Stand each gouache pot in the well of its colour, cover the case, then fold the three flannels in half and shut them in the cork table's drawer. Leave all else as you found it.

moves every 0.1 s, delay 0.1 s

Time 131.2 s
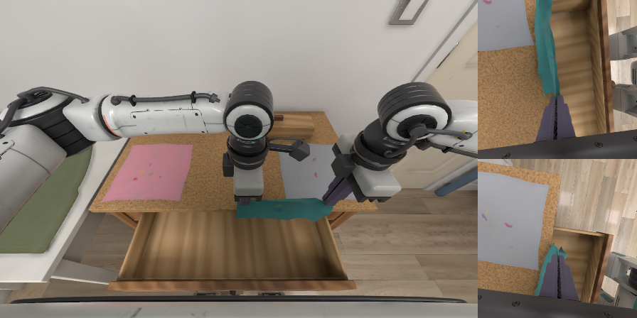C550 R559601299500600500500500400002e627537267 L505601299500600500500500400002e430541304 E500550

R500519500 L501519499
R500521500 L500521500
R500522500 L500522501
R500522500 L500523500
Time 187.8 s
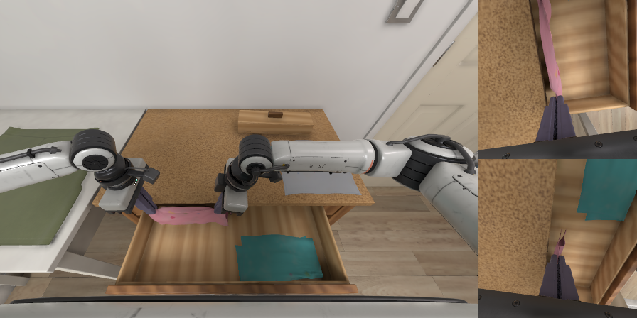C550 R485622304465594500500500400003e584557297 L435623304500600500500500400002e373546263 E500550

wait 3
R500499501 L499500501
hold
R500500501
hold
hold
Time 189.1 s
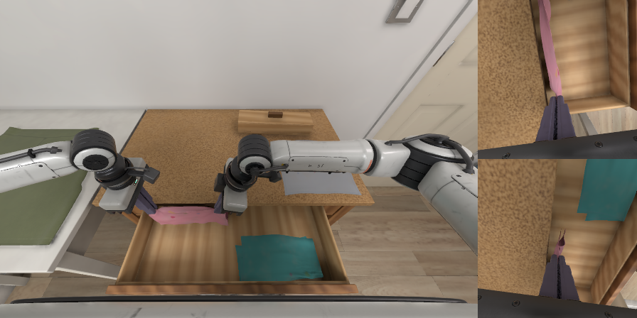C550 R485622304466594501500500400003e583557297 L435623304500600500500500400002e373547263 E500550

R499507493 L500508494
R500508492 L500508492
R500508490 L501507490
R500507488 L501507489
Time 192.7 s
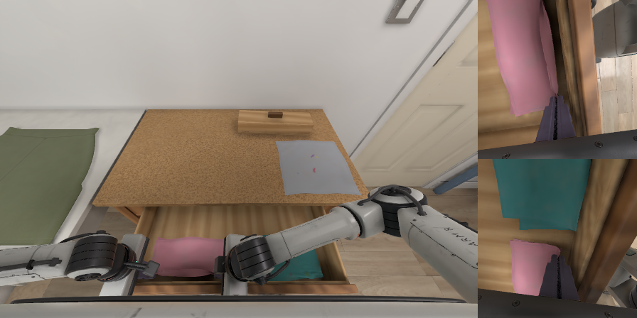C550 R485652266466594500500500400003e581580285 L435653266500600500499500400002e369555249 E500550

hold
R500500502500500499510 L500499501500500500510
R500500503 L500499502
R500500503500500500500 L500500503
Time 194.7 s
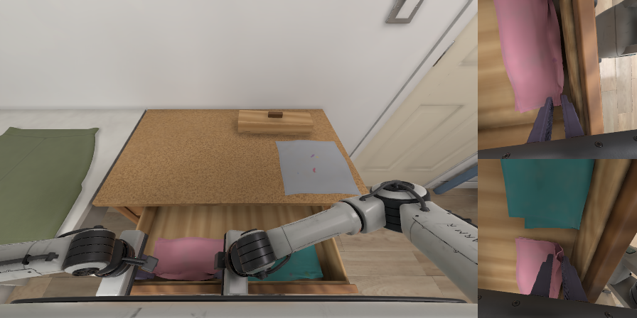C550 R485648268466594500500500400018e581577287 L435648268500600500500500400018e368553248 E500550

R501483503501500500500 L500483503
R502481505501500500506 L500481506500500500506
R504479512500500499500 L503479513
R506477520500500498513 L506477519500500500513
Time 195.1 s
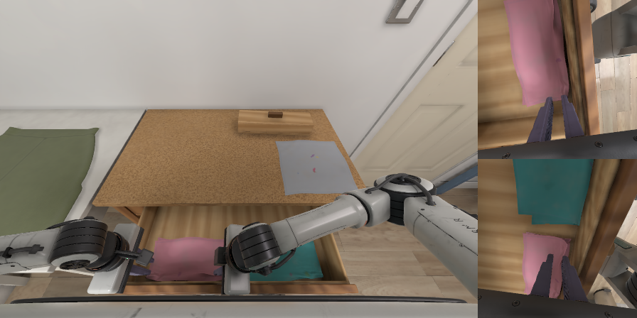C550 R486639271466594501500501400018e582573290 L435640272500600500501500400018e368550249 E500550

R509476523500500498500 L509476523
R510475524500500498517 L510476524500500500506
R513474522500500497500 L513474522500500499500
R516473520500500497506e511474507 L516472520500500498506
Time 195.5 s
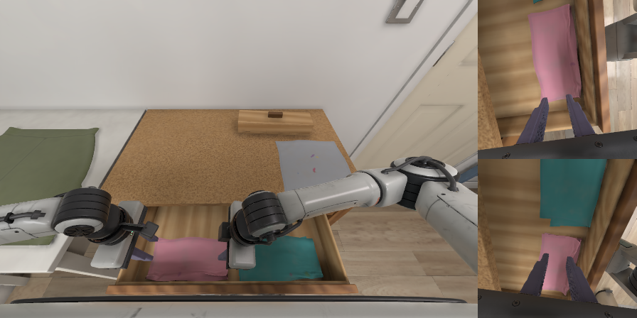C550 R491628281470595501500501400036e586564293 L440629281501600500500500400037e370549256 E500550

R519472519500500497500 L520471519500500497500
R523472519500500496505 L524471519500500496505
R526473518500500496500 L526472518500500495500
R527475517500500497500 L527474518500500495500e511494523
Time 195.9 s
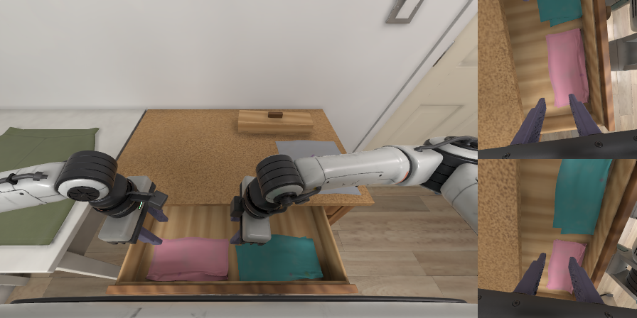C550 R501616289474597501500501400047e593553294 L450616289506600500500500400048e374548265 E500550

R528480517500500497500 L528479518500500495500
R528486518500500496500 L528485518500500495500
R527492519500500496500 L528492518500500495500
R528497519500500497503 L527497519501500495503
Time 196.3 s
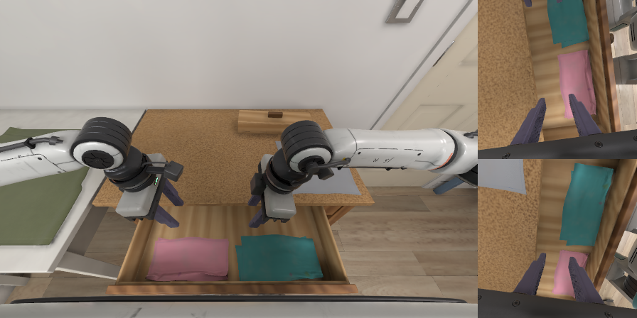C550 R513609297479598501500501400047e602547291 L462609297514599499500499400048e381547276 E500550

R529500520500500497500 L528499519501500496500
R529501520500500496500 L529500520500500496500
R529501520500500496500 L530500521500500496500
R531500521500500497500 L530500520501500496503
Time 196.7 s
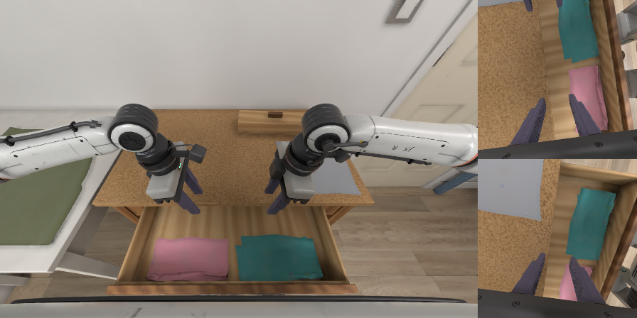C550 R526609306484599500500500400050e610544286 L475609306520598499500499400051e391550284 E500550

R532500521500500497500 L531499520501499496500
R532500521500500496500 L532499521501499495500
R532501521500501496500 L532499521501500495500e523501515
R532501521500501496500 L532500520500500496500e524499515
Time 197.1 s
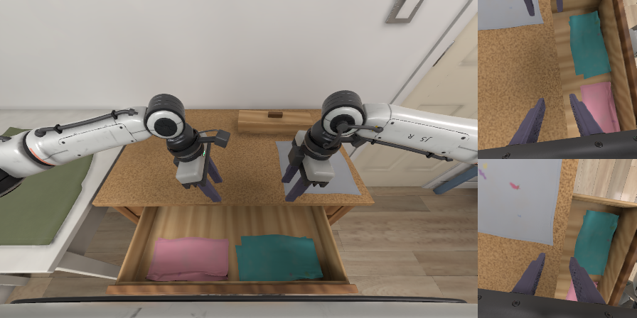C550 R540609315488599500500500400050e615543281 L489609315526597500501500400051e401551291 E500550

R533500521501500497500 L533499520500500496500e526501514
R533500521501500497500 L533500520501500496500
R533500521500500497500 L532500520501500496500
R532500521500500497500 L532500520501499496500
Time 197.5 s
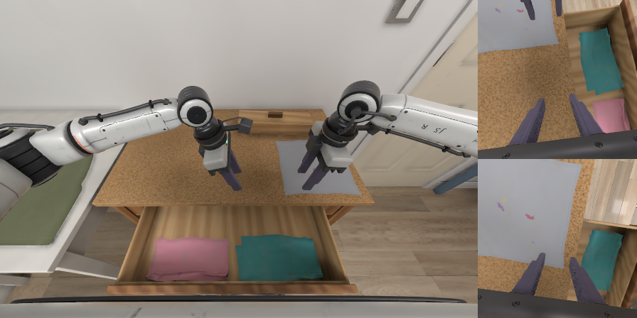C550 R555609324493600500500500400050e619541277 L504608324531595500500500400051e413552297 E500550

R532500520500500497500 L532499520501499496500
R531500519500500497500 L531499519500500496500
R531500519501500497500 L530499519500500497500
R530501518501500497500e503496497 L530500518501500497500
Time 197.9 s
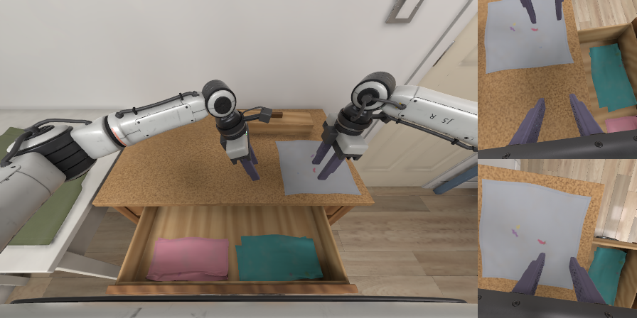C550 R569609333497600500500500400050e620540276 L518608332536593499501499400051e426553301 E500550

R529501517e502496498 L530500517501499497500
R528500516500500498500e501497499 L528500517501499497500
R527500515 L527499516
R526501514 L526499515501500498500
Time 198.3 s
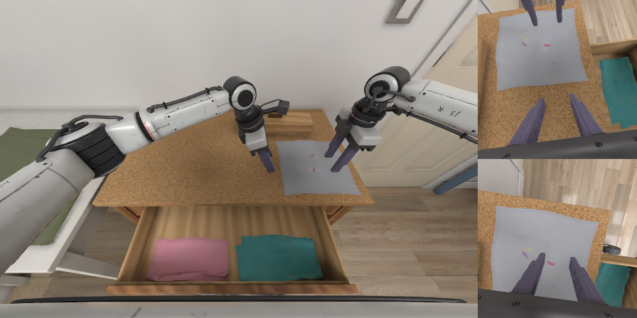C550 R581609340499600500500500400050e621539275 L530608339539592500501499400051e439552302 E500550

R525503513 L524501514501500498500
R523505512 L522505513
R520510511 L521510512501500499500
R518514510 L519514511501500498500
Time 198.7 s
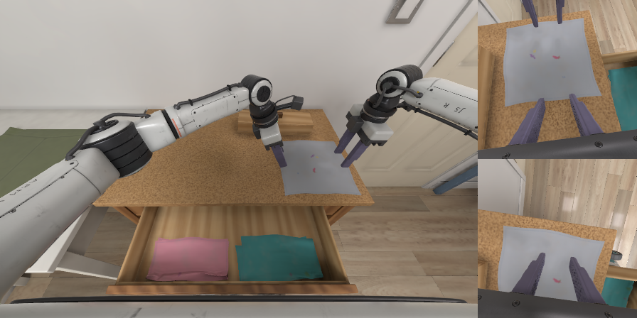C550 R592612345499600500500500400050e621540276 L541611345541591500501500400051e452552301 E500550

R516515508 L515514509
R513512505 L512512507
R508508504 L508509504
R505505503 L505505503
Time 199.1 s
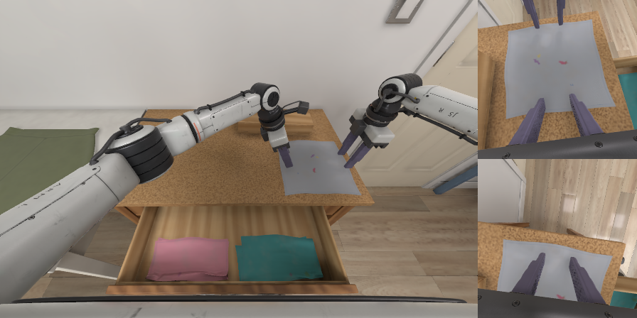C550 R597617348499600500500500400050e620542276 L546616348542591500501500400051e460553299 E500550

L502502502
hold
L500500500500501500500
hold
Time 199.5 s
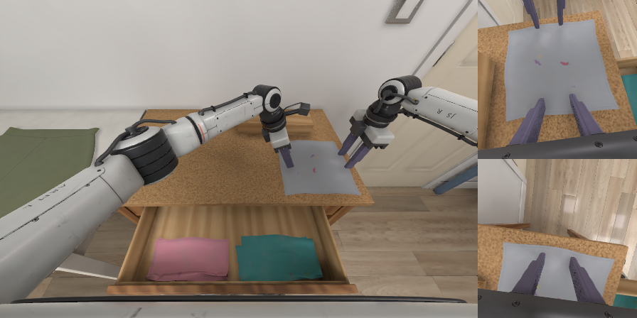C550 R598618348499600500500500400050e620542276 L547616348542591500500500400051e461553299 E500550

hold
R500502500 L500501500
R500504500 L500504500
R500507500500501499500 L500508500
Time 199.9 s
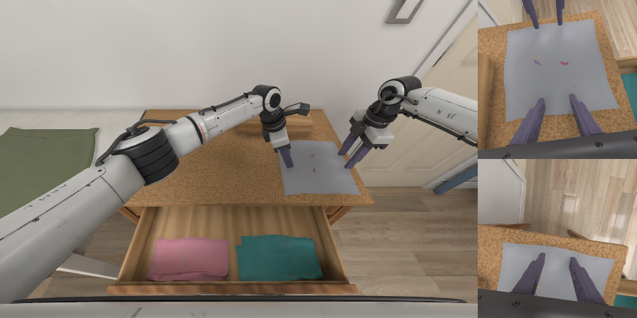C550 R598619348499600500500500400050e620543276 L547617348542591500500500400051e462553299 E500550

R500509500 L500509499
R499508500 L500508499501500500500
R500505500 L500505500
R500502500 L500503500
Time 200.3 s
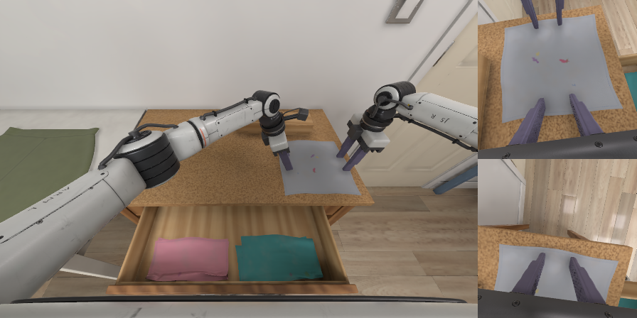C550 R598622348500600500499500400050e619544276 L547620348542591501500501400051e462555298 E500550

hold
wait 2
R500501500 L500500500
R500502500 L500502500
R500503500 L500504500
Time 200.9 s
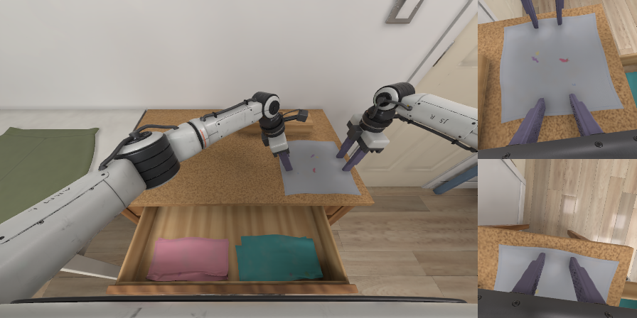C550 R598622348500600500499500400050e619544277 L547621348542591501500501400051e462555298 E500550

R500504500 L500505500
R500504500 L500506500500500500497
R500504500 L500506500500500500496
L500505500500500500509
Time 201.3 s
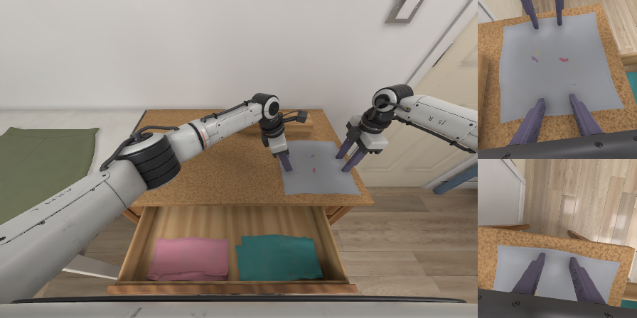C550 R598623348500600500499500400050e619544277 L547622349543590501500501400051e462556298 E500550

hold
R500505500500500500493 L500505501500499501497
hold
R500504500
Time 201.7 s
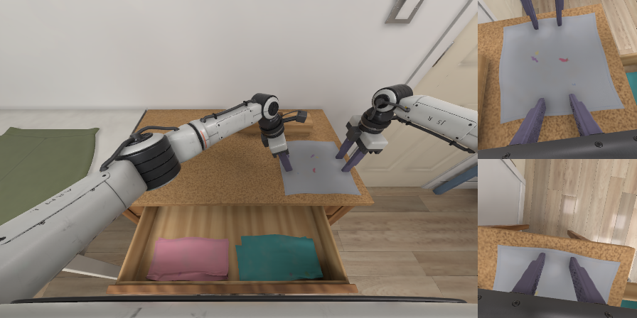C550 R598623348501600500499500400050e619544277 L547622348543590501500501400050e462556298 E500550

R500504500500500500504 L500505500500500500494
R500504500500500500504
L500505502
R500504501500500501504 L500505502500500501494
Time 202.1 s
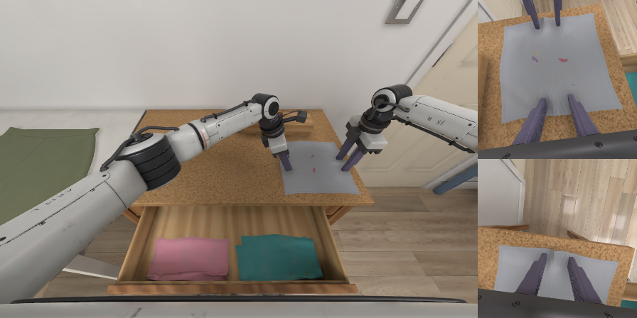C550 R598623348501600500499500400044e619544277 L547622348543590500500500400044e462556298 E500550

hold
R500504501500500500510
L500504501
R500504501500500500494 L500504501501500500494
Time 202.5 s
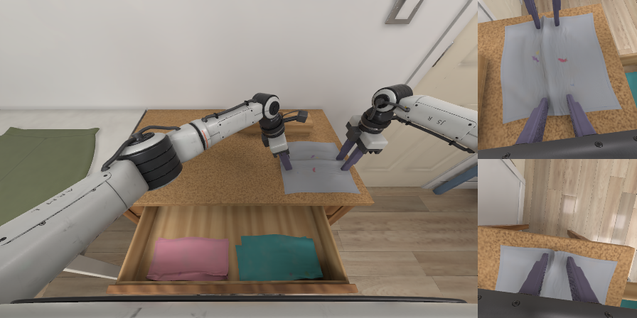C550 R598623348501600500499500400038e619544277 L547622348542591500500500400039e463556298 E500550

hold
hold
hold
L499505502
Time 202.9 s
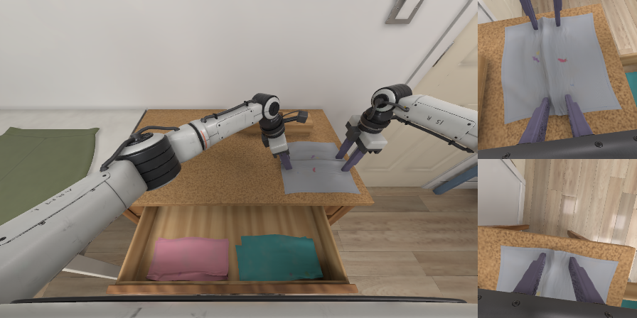C550 R598623349501600500499500400040e619544277 L547622348543590501499501400033e462556298 E500550

R501505500
R501505500500500500494 L499505502500499500494
hold
hold
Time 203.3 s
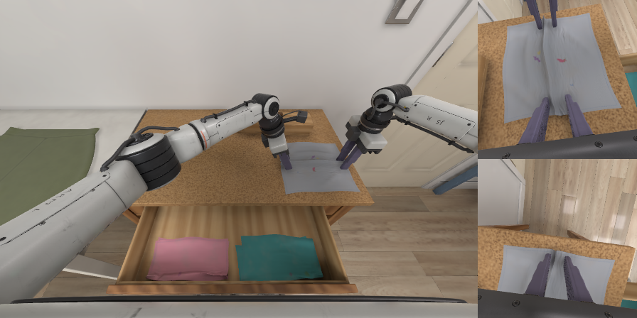C550 R598623349501600500499500400027e619544277 L547622348543590501500501400033e462556298 E500550

L499505501500500501500
hold
R501504500
R501504500500500501494 L499505502500500501494
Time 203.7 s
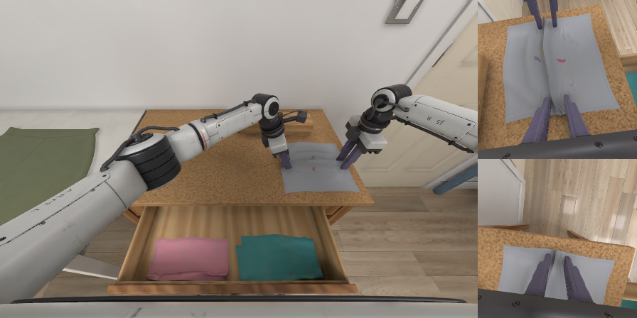C550 R598623348501600500499500400027e619544277 L547622348543590500500501400027e462556298 E500550

hold
R501505500500500500500
L499504501
R501505500500500500494 L499505501500499500494
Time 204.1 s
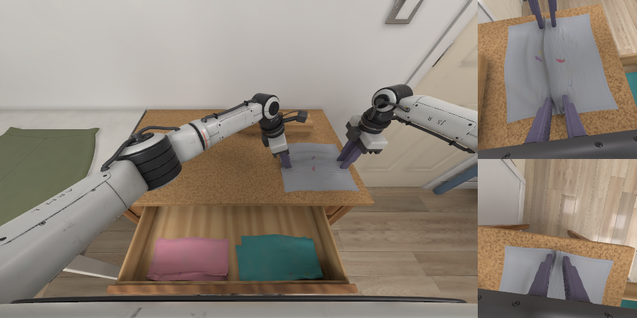C550 R598623348500600500499500400022e619544277 L547622348543590500500501400022e463556298 E500550

hold
L499505501500500501500
hold
R501505500500500500494 L499505501500500501494
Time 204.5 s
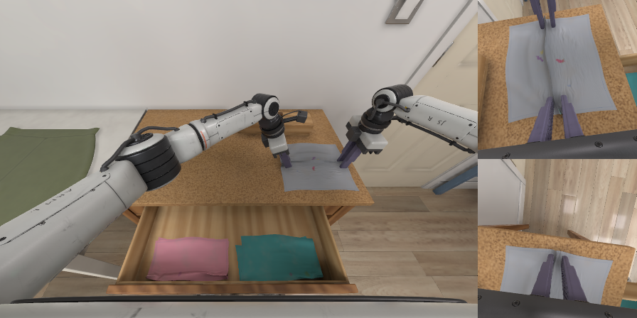C550 R598623348500600500499500400017e619544277 L547622348543590501500501400016e462556298 E500550

hold
hold
hold
R501505500499500500496 L499505501500500501496
hold
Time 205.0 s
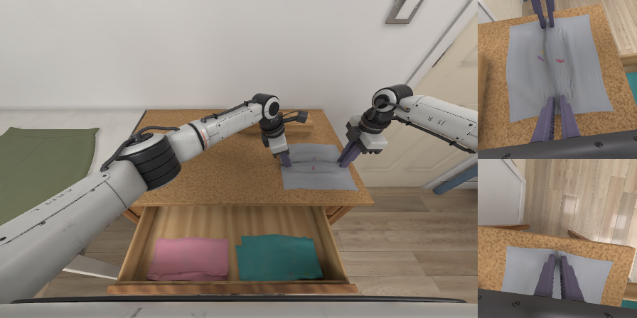C550 R598623349500600500499500400007e619544277 L547622348543590501500501400007e462556298 E500550

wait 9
R501506499 L499506501
hold
R501505499 L499505501
hold
hold
hold
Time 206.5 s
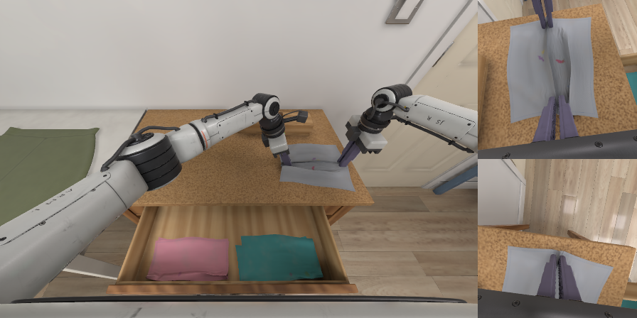C550 R598623349501600500499500400007e619544277 L547622348543590501500501400007e463556298 E500550

R501506499
hold
R501505499
hold
hold
hold
hold
R501506499
hold
R501505499
hold
hold
hold
R501506499
hold
R501505499
hold
hold
hold
hold
R501506499
hold
R501505499
hold
hold
hold
R501506499
hold
R501505499
hold
hold
hold
R501506499
hold
R501505499
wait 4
R501506499
hold
hold
hold
R501505499500500500497 L499505501500500500497
hold
hold
hold
L499506500499500501497
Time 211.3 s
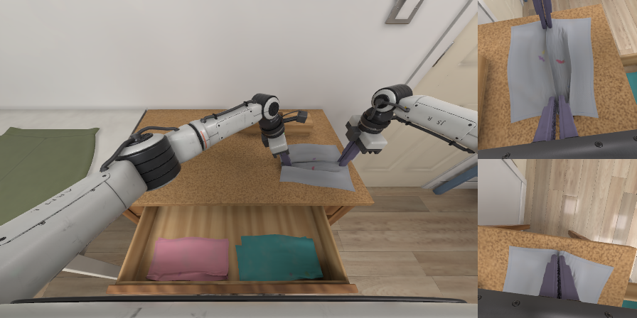C550 R598623349501600501499501400003e619544277 L547622348543590501500501400003e462556298 E500550

hold
R501506498499500500497
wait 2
R501504498 L499504500
R501502498 L499502500
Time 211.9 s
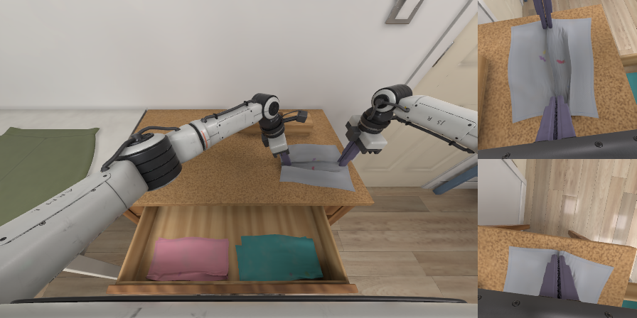C550 R598623349501600501499501400002e619544277 L547622348543590501500501400003e463556298 E500550

R501498498499499500500 L499498500
R501492498499499500500 L499493500500499501500
R501486500 L499487501500499501500
R500483500499500500500 L499483501
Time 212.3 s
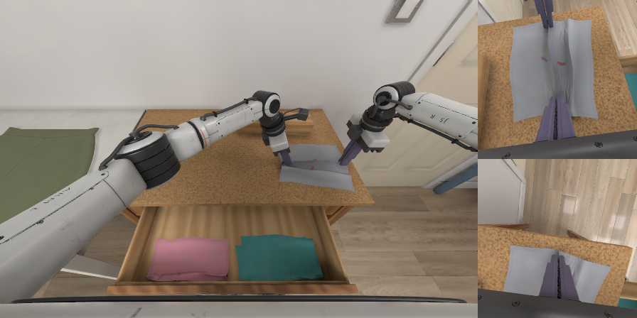C550 R598620348500600500500500400002e619543277 L547618348542591501500501400003e462554299 E500550

R500482500 L500482500499500501500
R500482500 L500482500
R501482499 L499482499
R500482499 L499482498
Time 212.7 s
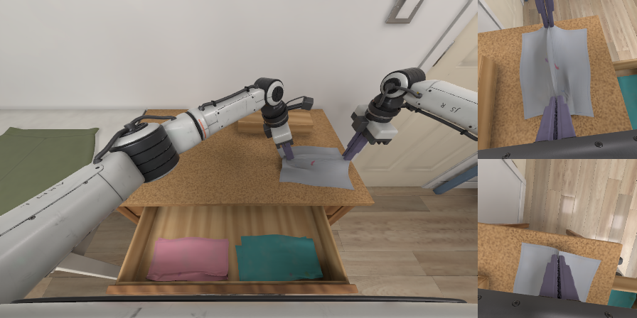C550 R597612348500600499500499400002e620540277 L547610348542591500500500400003e461551300 E500550

R499482498 L499482497
R499482497 L499483497
R500483496 L498483497
R499483496 L498483496
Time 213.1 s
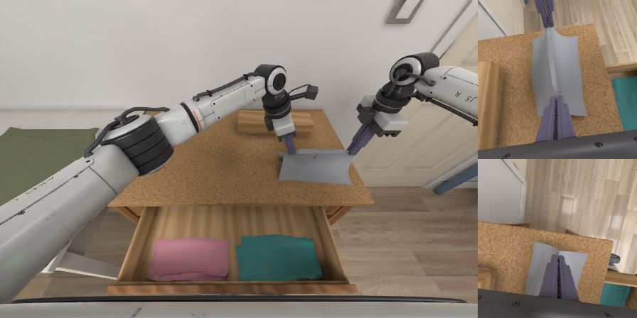C550 R597604347500600499500499400002e621538276 L547602347542591500501500400003e459548301 E500550

R498483495 L498483495
R497484495 L497484495
R497485493 L496485494
R496486492 L495486492e488493503
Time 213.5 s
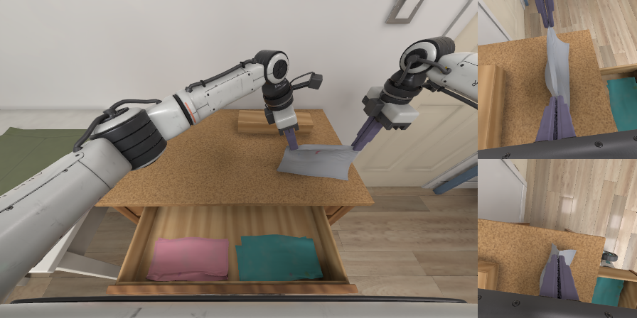C550 R596596344500600499500499400002e622535274 L545595345542591500501500400003e456545302 E500550

R496488492 L495488492
R496491494 L495491494
R497494496 L496494496
R498497497 L498496497
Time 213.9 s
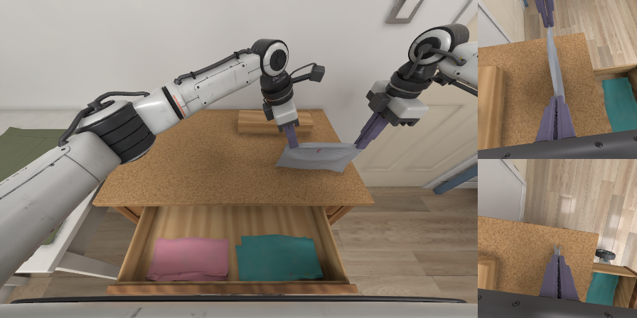C550 R594592341500600499500499400002e623534273 L543591342542591500501500400003e452543303 E500550

hold
R501500500
hold
hold
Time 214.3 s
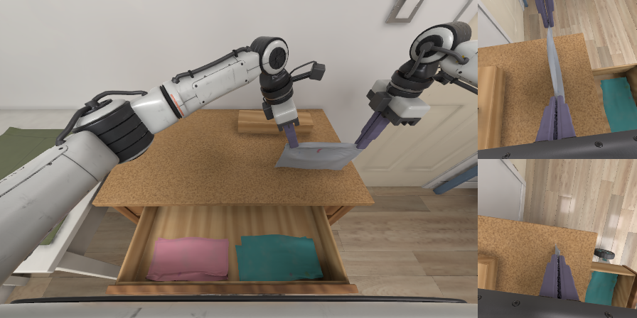C550 R594592341500600499500499400002e623534273 L543590341542591500500500400003e452543303 E500550

R500500500
hold
hold
hold
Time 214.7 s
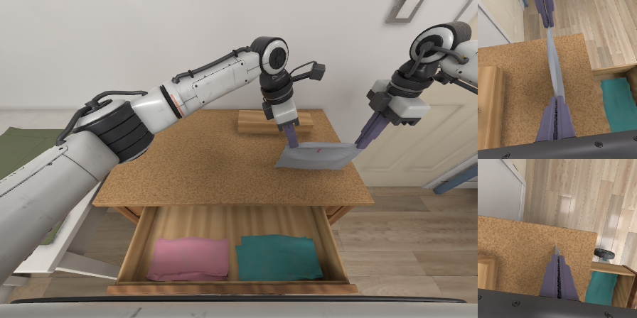C550 R594592341500600499500499400002e623534273 L543590341542591500500500400003e452543303 E500550

hold
hold
hold
hold
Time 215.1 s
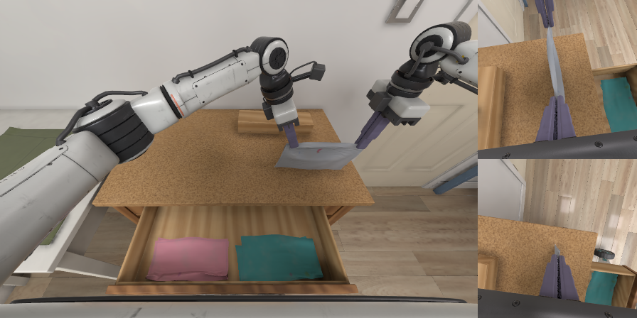C550 R594592341500600499500499400002e623534273 L543590341542591500500500400003e452543303 E500550

R499500499 L498500499
R497500497 L496500497
R493499494 L493500494
R490499491 L490499492
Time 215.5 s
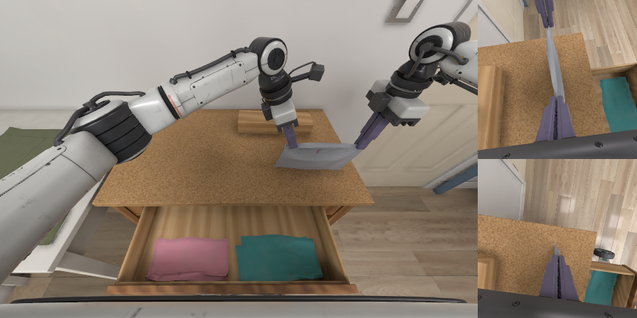C550 R592591340500600499500499400002e623534272 L542590340542591500501500400003e450544303 E500550

R488499488 L487499488
R485499486 L484499486
R484499486 L483499485
R484499486 L484499485499501501500
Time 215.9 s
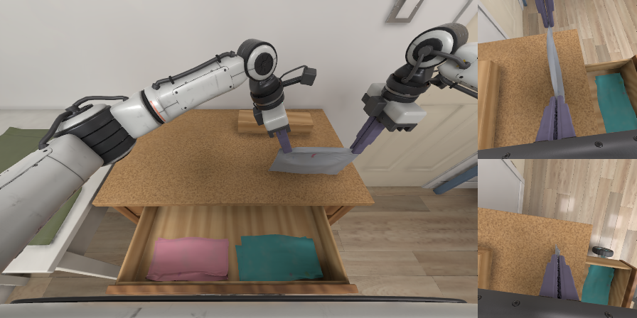C550 R586591334500600499500499400002e624534271 L535590334542591501501501400003e441546303 E500550

R485499485501500501500 L485500485
R485500485 L485500484
R485500485500500500500 L485500484500500501500
R485500485 L485500485500500502500
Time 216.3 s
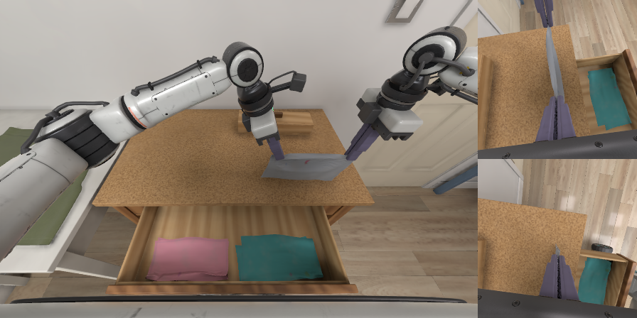C550 R579591328500600500500500400002e626534269 L529590328541591501500501400003e433548303 E500550

R486499486 L485500486
R487499486 L486500485
R486500486e502497499 L486500485499500501500
R487500485 L486500486499500502500
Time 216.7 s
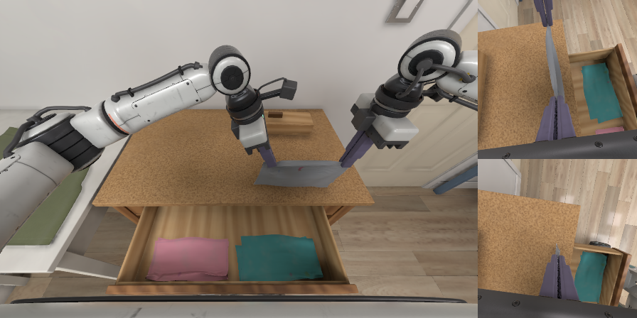C550 R573591321500600500500500400002e626534269 L522590321540592500500500400003e426549302 E500550

R487500486 L487500486
R488500486 L488501485500501502500
R487501485 L487501485e489496498
R487503485 L487503484500500502500
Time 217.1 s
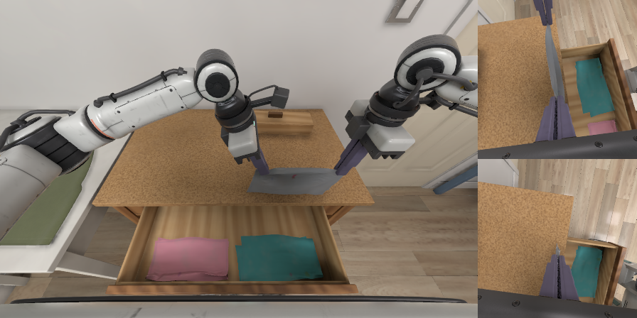C550 R567591315500600500500500400002e626533269 L517590315537593500500500400003e421549300 E500550

R487506484 L487506484499500502500
R487509483 L486510483499500502500
R487512483 L487513483500500502500
R489514485 L488515485500500503500
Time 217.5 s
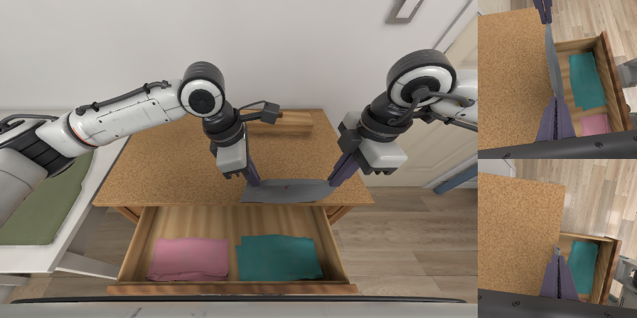C550 R561594308500600500500500400002e625535269 L511594307535594500500500400003e415550298 E500550

R492516489 L491516489
R495517493 L495516493500500502500
R497517496 L497517496
R499518499 L499518499500500501500
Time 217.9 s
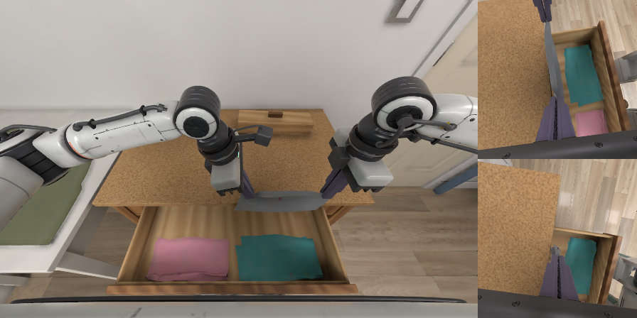C550 R558602304500600500500500400002e625538270 L508601304532595500500500400003e413554297 E500550

R500519500 L500520500500500501500
R500521500 L500522500
R501522500 L500522500500500501500
R500522500e501503499 L499522500
